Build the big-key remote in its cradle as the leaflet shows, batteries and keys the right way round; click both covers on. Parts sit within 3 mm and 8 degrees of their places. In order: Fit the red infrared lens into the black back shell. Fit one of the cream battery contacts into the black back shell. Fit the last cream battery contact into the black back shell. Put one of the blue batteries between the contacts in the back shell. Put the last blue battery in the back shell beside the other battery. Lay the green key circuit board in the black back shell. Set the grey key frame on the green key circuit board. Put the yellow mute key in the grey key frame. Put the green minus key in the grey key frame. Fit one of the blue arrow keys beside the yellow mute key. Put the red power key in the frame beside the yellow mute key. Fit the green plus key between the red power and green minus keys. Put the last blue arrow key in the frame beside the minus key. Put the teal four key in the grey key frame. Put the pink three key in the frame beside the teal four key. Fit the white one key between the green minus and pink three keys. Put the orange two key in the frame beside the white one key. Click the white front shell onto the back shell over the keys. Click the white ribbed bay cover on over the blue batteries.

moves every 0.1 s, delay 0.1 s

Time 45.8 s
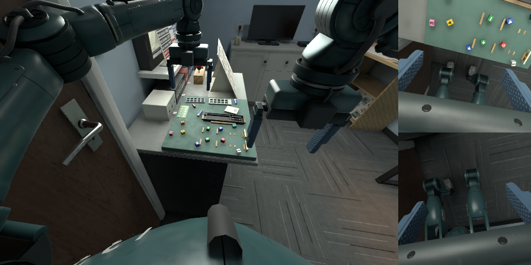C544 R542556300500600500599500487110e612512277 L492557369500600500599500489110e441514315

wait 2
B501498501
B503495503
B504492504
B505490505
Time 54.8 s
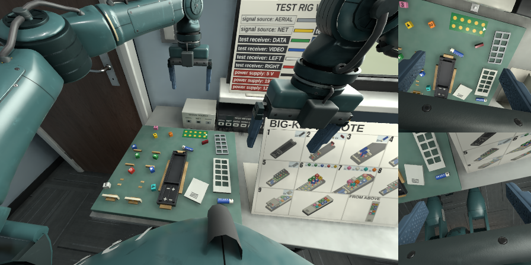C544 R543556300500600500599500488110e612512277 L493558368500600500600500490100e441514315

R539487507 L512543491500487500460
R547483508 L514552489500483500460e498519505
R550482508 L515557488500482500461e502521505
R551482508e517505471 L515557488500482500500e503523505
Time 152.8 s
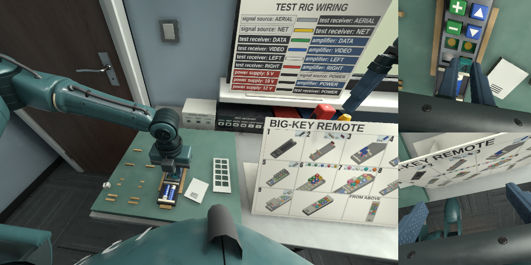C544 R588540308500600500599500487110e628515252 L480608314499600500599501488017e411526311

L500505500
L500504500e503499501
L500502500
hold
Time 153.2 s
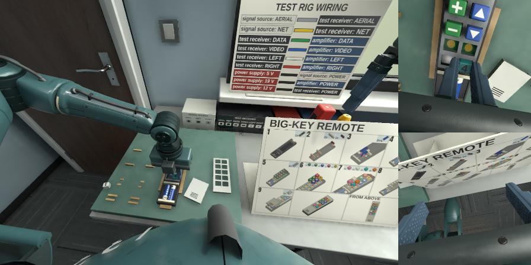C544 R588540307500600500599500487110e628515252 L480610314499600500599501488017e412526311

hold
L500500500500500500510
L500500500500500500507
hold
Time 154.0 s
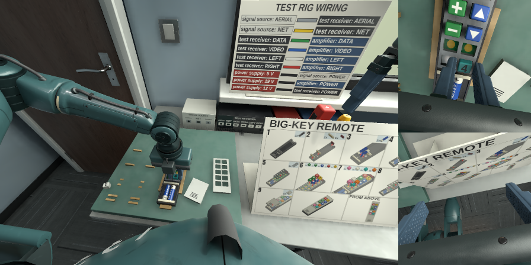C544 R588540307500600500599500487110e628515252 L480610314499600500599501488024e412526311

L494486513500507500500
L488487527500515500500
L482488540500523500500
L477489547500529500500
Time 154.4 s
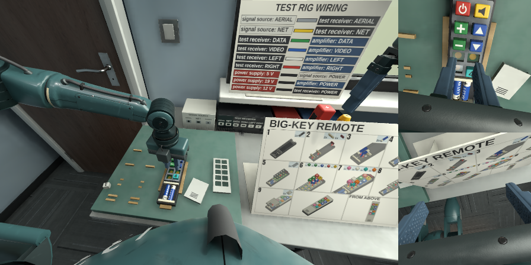C544 R588540308500600500599500487110e628515252 L475603325499600500595501467024e407524308

L475492550500531500500e491501495
L476496551500531500500e496502498
L476498551501531500500e502505502
L476500551501531501500e505506504
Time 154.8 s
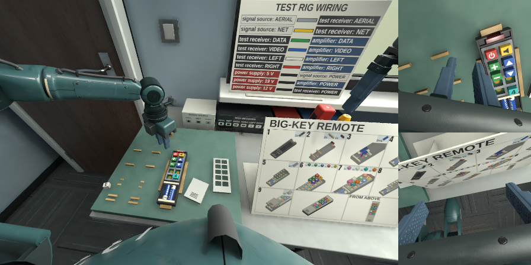C544 R588540307500600500599500487110e628515252 L466601344500600499574500432024e405525307

L476502551501531501500
L477505551500531500500
L476508551500531500500
L477511549501530501500
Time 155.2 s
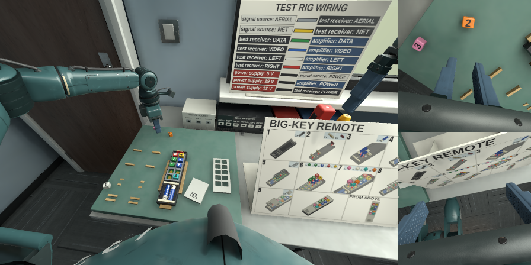C544 R588540307500600500599500487110e628515252 L455602367500600499535499407024e408529310

L482512539501524501500
L489511527501516500500
L495507514501509500500
hold
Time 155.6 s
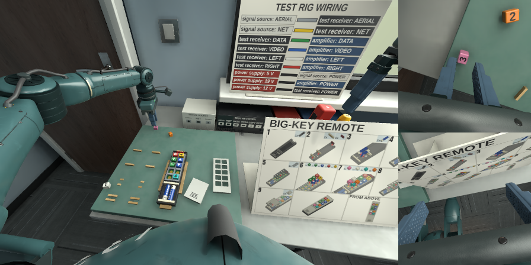C544 R588540307500600500599500487110e628515252 L448607382500600499505499400024e418537314

hold
L500501500
hold
hold
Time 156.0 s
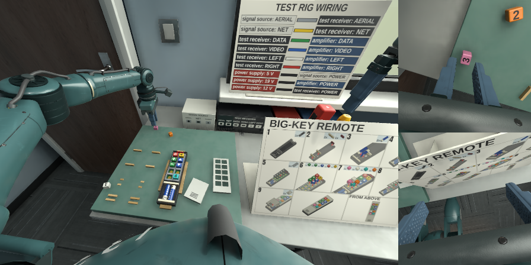C544 R588540307500600500599500487110e628515252 L448607382499600500504500400024e419537315

L500506499
L499512498500501500500e500503501
L499514498e500503500
L500512499
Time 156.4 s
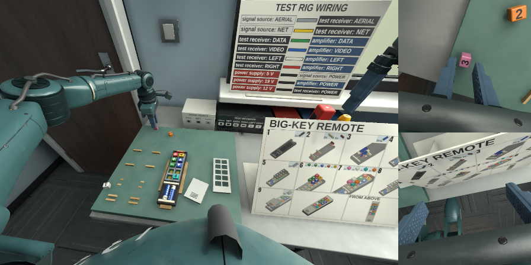C544 R588540307500600500599500487110e628516252 L447611381499600500503500400024e419538315

L501508500
L500505500
L500502500
hold
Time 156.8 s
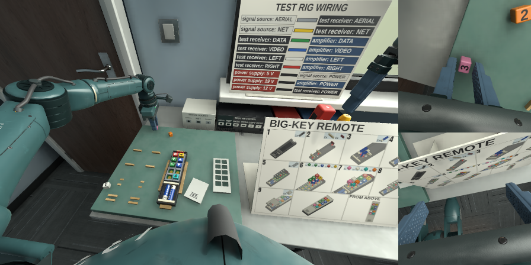C544 R588540307500600500599500487110e628515252 L447614381499600500503500400024e419540315

L500500500500500500486
L500500500
hold
hold
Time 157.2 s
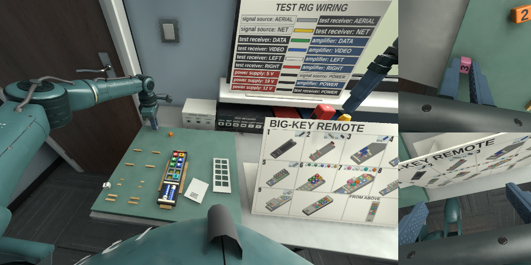C544 R588540308500600500599500487110e628515252 L447614381499600500503500400014e419540315

L500499500
L500492500500500500495
L500484500
L500479500
L501478498
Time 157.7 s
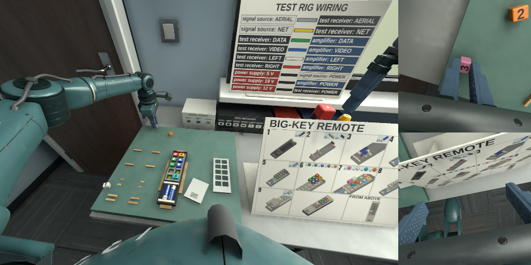C544 R588540307500600500599500487110e628515252 L447611381499600500503500400014e418538315

L505481487500501500500
L510485474500502500500e481483492
L515487461499502500500
L519489453499503500500
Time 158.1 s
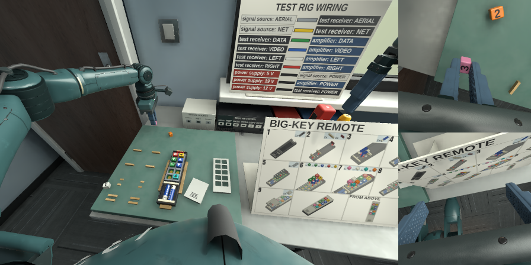C544 R588540307500600500599500487110e628515252 L450602376499600500501500400014e413532312

L520493450499503500500
L521496450499503499500
L521498450499503499500e488491491
L521500449499503500500
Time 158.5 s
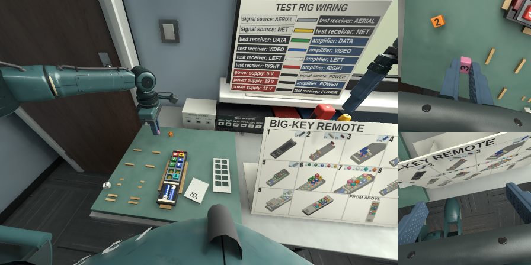C544 R588540308500600500599500487110e628515252 L459599352499600500496500400014e402527306

L521502448499503500500
L520505449499503500500
L520508449499503500500
L520511452499503500500e508499505
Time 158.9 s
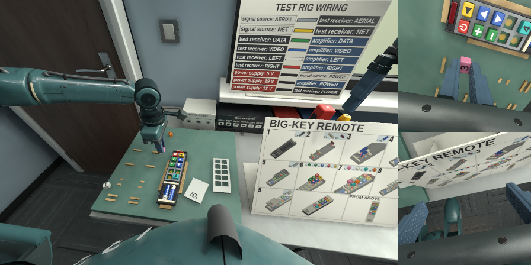C544 R588540308500600500599500487110e628515252 L467599332499600500492500400014e401526305

L516512461499503500500
L511510474
L505507486
hold
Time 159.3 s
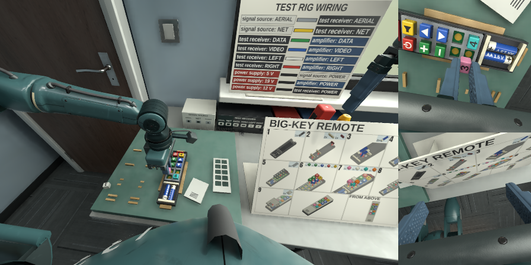C544 R588540308500600500599500487110e628515252 L474604316499600500489499401014e404526307

L500501500
hold
hold
hold
L500501500501501500500
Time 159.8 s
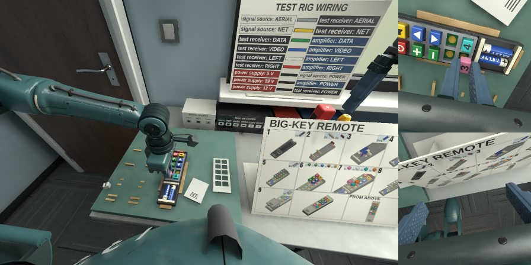C544 R588540308500600500599500487110e628515252 L475605314499600499489499401014e404527307

L499503501
L499505502
L499505502501500499500
L500505500
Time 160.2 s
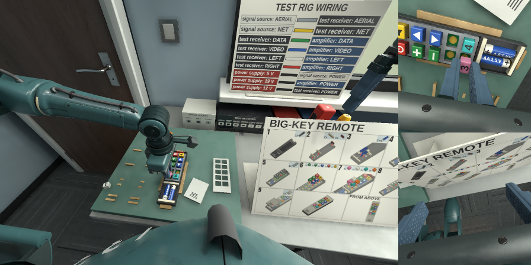C544 R588540307500600500599500487110e628515252 L474606315499600500488500401014e404527307

L500505500
L500505500
L500505500
L500505500
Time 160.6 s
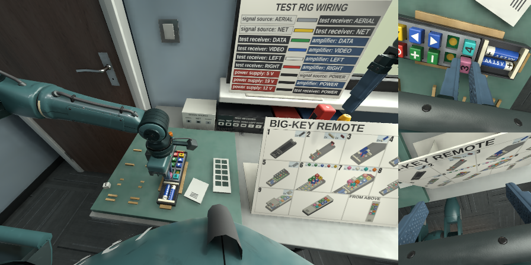C544 R588540307500600500599500487110e628515252 L474609315500600501488501401014e404529307

L500505500
L500503500
hold
hold
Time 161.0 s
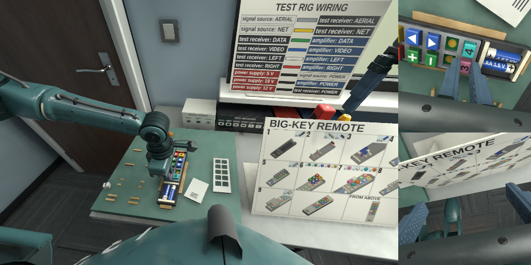C544 R588540307500600500599500487110e628515252 L474610315499600501488501401014e404530307

L500500500500500500510
L500500500500500500507
hold
hold
L500497500
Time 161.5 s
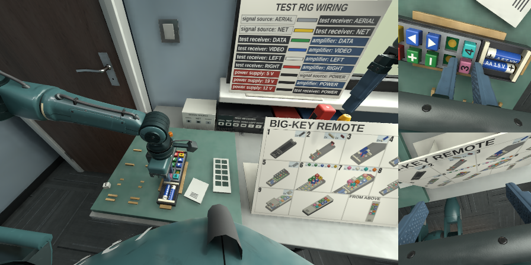C544 R588540307500600500599500487110e628515252 L474610315499600501488501401021e404530307

L500490500
L492485499500506500506
L478483498500515501500
L463485496500526501500
